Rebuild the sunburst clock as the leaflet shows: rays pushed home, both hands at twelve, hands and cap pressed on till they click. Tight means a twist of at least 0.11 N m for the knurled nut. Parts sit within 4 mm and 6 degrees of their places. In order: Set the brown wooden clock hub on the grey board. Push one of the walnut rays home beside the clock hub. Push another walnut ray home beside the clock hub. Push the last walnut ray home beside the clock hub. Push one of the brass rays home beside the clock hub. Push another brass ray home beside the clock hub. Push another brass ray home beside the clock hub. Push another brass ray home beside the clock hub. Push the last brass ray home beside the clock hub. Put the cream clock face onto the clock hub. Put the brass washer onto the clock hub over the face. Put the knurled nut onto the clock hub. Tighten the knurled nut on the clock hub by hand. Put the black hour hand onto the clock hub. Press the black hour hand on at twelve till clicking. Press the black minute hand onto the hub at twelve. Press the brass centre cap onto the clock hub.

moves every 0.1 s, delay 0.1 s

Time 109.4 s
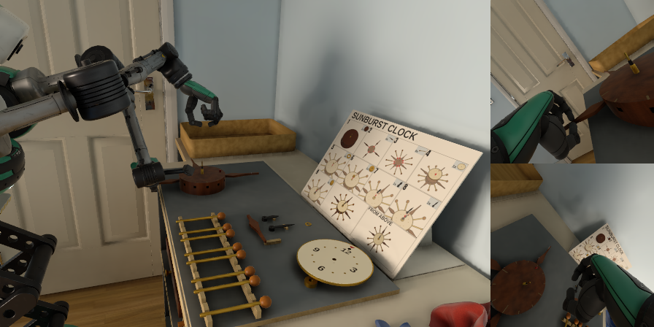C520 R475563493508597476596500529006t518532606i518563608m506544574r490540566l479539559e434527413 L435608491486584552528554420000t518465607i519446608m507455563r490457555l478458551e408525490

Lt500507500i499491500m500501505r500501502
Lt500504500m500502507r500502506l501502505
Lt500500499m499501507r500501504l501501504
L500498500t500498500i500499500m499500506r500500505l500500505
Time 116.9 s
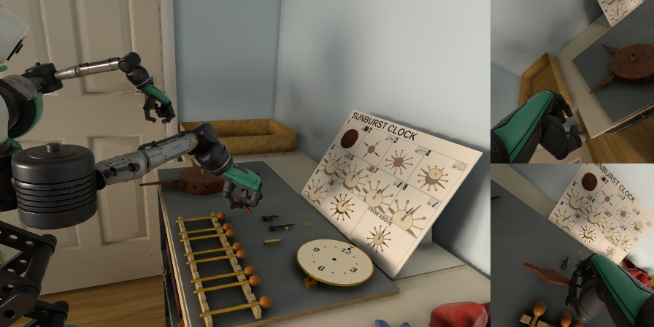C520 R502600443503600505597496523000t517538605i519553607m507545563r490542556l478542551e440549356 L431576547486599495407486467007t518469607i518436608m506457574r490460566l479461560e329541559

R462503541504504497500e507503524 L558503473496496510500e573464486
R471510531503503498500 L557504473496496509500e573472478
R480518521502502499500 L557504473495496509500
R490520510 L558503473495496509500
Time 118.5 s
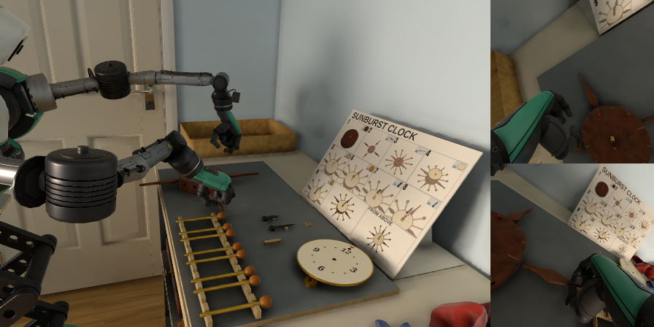C520 R487609460507599509598491517000t517538605i519553607m507545563r490542556l478542551e443554367 L485590518455586477423450460007t518469607i518436608m506457574r490460566l479461560e402535521

hold
R498500499501500498500
R498499498502500496500
R497499497503500494500
R498499498504500494500
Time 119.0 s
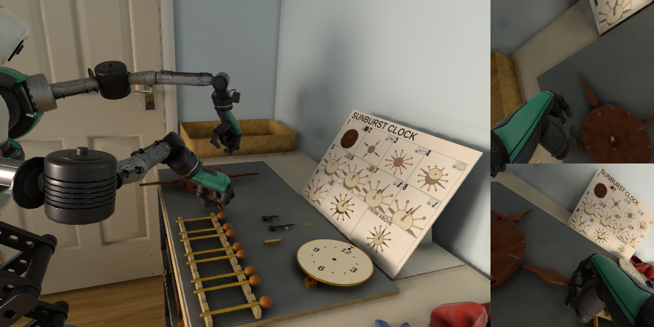C520 R487609460510599511598488517000t517538605i519553607m507545563r490542556l478542551e443554366 L485590518455586477423450460007t518469607i518436608m506457574r490460566l479461560e402535521

R497500502
R497500505
hold
hold
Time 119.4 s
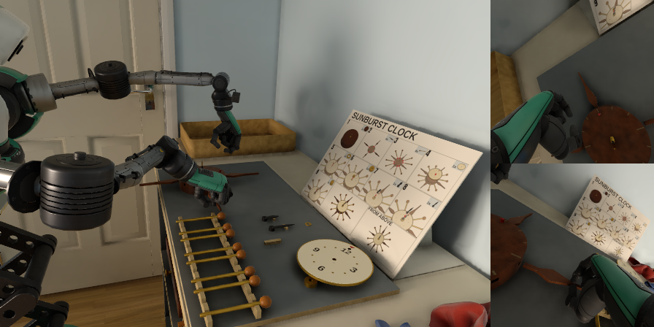C520 R486609460515598514597483516000t517538605i519553607m507545563r490542556l478542551e443555365 L485590518455586477423450460007t518469607i518436608m506457574r490460566l479461560e402535521

hold
R499499500
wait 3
R500499500500499499500
R499499501
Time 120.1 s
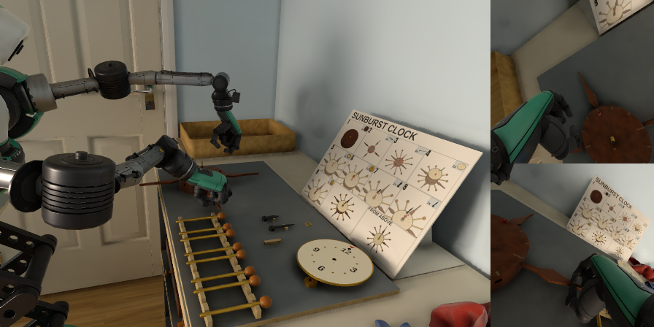C520 R486609461515598514597483516000t517538605i519553607m507545563r490542556l478542551e443555365 L485590518455586477423450460007t518469607i518436608m506457574r490460566l479461560e402535521

R499499503500500499500t504513493i503485489r500501499
R498499505
R498499505
R497499506
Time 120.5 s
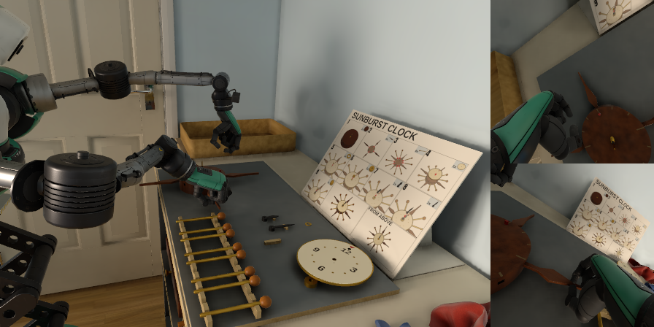C520 R486608462516598514597482516000t517538605i519553607m507545563r490543556l478542551e443555366 L485590518455586477423450460007t518469607i518436608m506457574r490460566l479461560e402535521

hold
hold
hold
R500500500
R500501498
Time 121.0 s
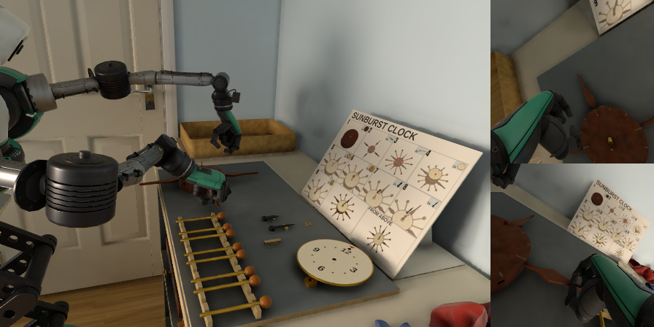C520 R485608463516598514597482516000t518538605i519553607m507545563r490543556l478542551e443555367 L485590518455586477423450460007t518469607i518436608m506457574r490460566l479461560e402535521

hold
R500500499
hold
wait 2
R501499498499498499500
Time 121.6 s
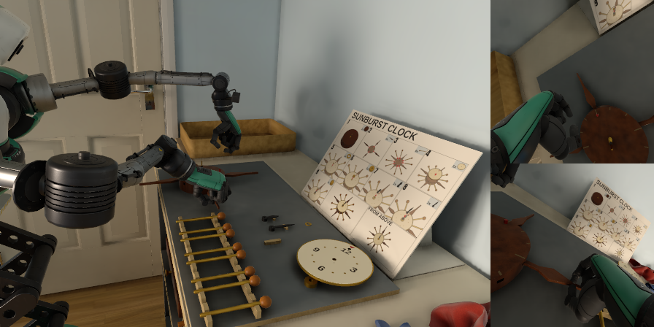C520 R485609462516598514597482517000t518538605i519553607m507545563r490543556l478542551e443556367 L485590518455586477423450460007t518469607i518436608m506457574r490460566l479461560e402535521

R502498497499497499500
R502499498499497499500
R501499500
hold
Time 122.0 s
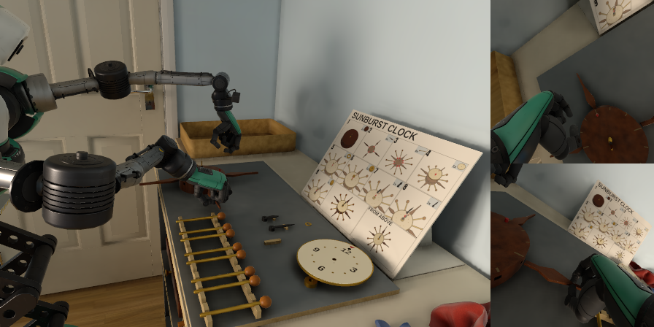C520 R486608462517598513596481520000t518538605i519553607m507545563r490543556l478542551e443555366 L485590518455586477423450460007t518469607i518436608m506457574r490460566l479461560e402535521

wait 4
R499500500
R498500501
R498500503499500501500e501496504
R498499505
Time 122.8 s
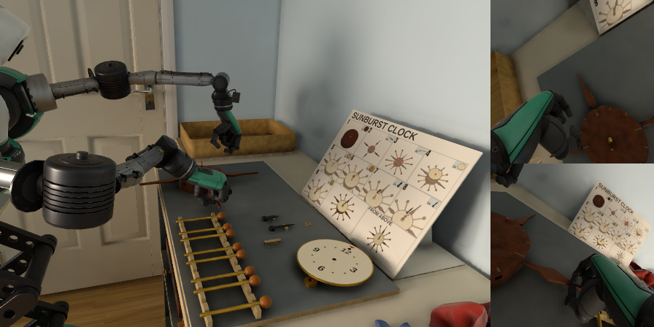C520 R486608462517598513596481520000t518538605i519553607m507545563r490543556l478542551e443555366 L485590518455586477423450460007t518469607i518436608m506457574r490460566l479461560e402535521

R498498505500500500500
R497499505
hold
hold
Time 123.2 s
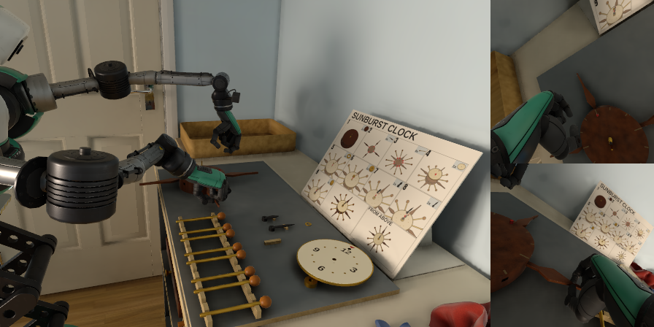C520 R485608464516598513596481520000t518538605i519553607m507545563r490543556l478542551e443554368 L485590518455586477423450460007t518469607i518436608m506457574r490460566l479461560e402535521

hold
R498500505
R496500510
R495499512
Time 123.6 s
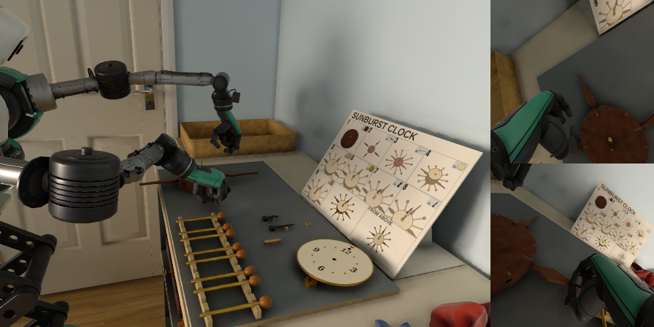C520 R484609466516598513596481520000t518538605i519553607m507545563r490543556l478542551e444555370 L485590518455586477423450460007t518469607i518436608m506457574r490460566l479461560e402535521

R496499510
hold
R499500502t502513494
hold
